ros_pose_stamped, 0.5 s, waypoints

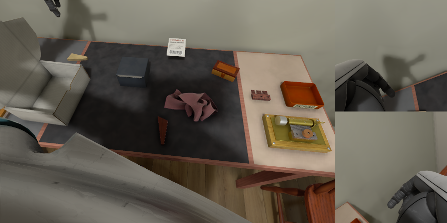R 520 -421 222, 58 58 -57, 71 -71 0, 24, tips 15 19 124, 15 74 125, 6 44 74. L 457 572 270, 2 0 -100, -74 -68 -1, 23, tips 15 -20 124, 15 -73 125, 6 -44 74. Base. Head 26 60. Camera 128 29 544, 45 22 -87, 44 -90 0
right_pose: {position: {x: 0.5199, y: -0.4212, z: 0.2219}, orientation: {x: -0.819, y: -0.339, z: -0.427, w: 0.177}}
right_gripper: {position: 0.0245}
right_thumb: {thumb_x: 0.0147, thumb_y: 0.0195, thumb_z: 0.1241}
right_index: {index_x: 0.0154, index_y: 0.0741, index_z: 0.1250}
right_middle: {middle_x: 0.0064, middle_y: 0.0439, middle_z: 0.0742}
left_pose: {position: {x: 0.4568, y: 0.5723, z: 0.2700}, orientation: {x: -0.916, y: 0.402, z: -0.010, w: 0.002}}
left_gripper: {position: 0.0230}
left_thumb: {thumb_x: 0.0153, thumb_y: -0.0204, thumb_z: 0.1242}
left_index: {index_x: 0.0152, index_y: -0.0732, index_z: 0.1255}
left_middle: {middle_x: 0.0061, middle_y: -0.0438, middle_z: 0.0740}
base: {forward: 0.0000, left: 0.0000, turn_left: 0.000}
head: {pan: 0.451, tilt: 1.051}

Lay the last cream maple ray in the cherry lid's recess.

right_pose: {position: {x: 0.5199, y: -0.4211, z: 0.2219}, orientation: {x: -0.819, y: -0.339, z: -0.427, w: 0.177}}
right_gripper: {position: 0.0243}
right_thumb: {thumb_x: 0.0148, thumb_y: 0.0193, thumb_z: 0.1241}
right_index: {index_x: 0.0154, index_y: 0.0743, index_z: 0.1250}
right_middle: {middle_x: 0.0063, middle_y: 0.0440, middle_z: 0.0736}
left_pose: {position: {x: 0.4492, y: 0.5561, z: 0.1640}, orientation: {x: -0.848, y: 0.518, z: 0.092, w: 0.062}}
left_gripper: {position: 0.0229}
left_thumb: {thumb_x: 0.0154, thumb_y: -0.0201, thumb_z: 0.1242}
left_index: {index_x: 0.0151, index_y: -0.0731, index_z: 0.1251}
left_middle: {middle_x: 0.0063, middle_y: -0.0438, middle_z: 0.0739}
base: {forward: 0.0000, left: 0.0001, turn_left: 0.000}
head: {pan: 0.450, tilt: 1.052}
